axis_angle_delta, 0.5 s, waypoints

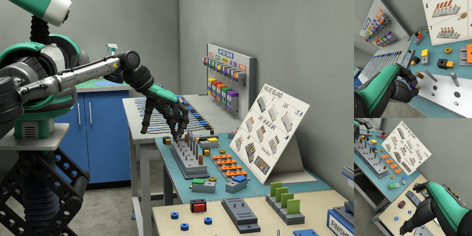R 407 -304 252, 1 -1 -100, 94 35 1, 96, tips 15 -12 123, 23 106 124, 6 106 125, -10 40 66, -21 39 60. L 478 208 73, 2 4 -100, -64 -77 -4, 7, tips 15 -36 124, 23 -58 125, 6 -59 125, -10 -43 56, -22 -42 51. Base. Camera 361 -1492 582, 7 97 -25, 100 -8 -2

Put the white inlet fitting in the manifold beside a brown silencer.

right position: 0.0 0.0 0.0; thumb: 0.0 0.0 0.0; index: -0.1 0.0 0.0; middle: -0.1 0.0 0.0; ring: 0.0 0.0 0.0; little: 0.0 0.0 0.0
left position: 0.0 0.4 -0.8; rotation: 0.27 -0.86 -0.42 0.1; gripper: 0.0; thumb: 0.0 -1.5 -0.6; index: -0.2 0.8 -0.3; middle: 0.0 0.8 -0.4; ring: 0.0 0.1 0.0; little: 0.0 0.0 0.0
base: 0.0 0.0 0.0
